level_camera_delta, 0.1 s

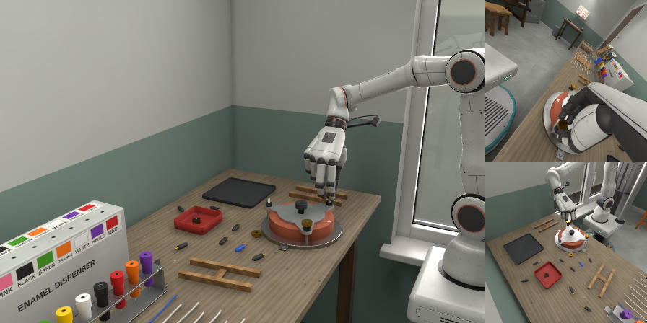R 262 549 1296, 1 100 -1, -51 0 -86, 20, tips 21 45 177, 34 87 178, 8 87 178, -14 61 79, -31 60 72. Base. Camera 648, 0 33 95, 100 1 0

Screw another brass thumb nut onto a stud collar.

R500505500500501500485t501513497i499492498m500495498r500500500l500500500 B500500500
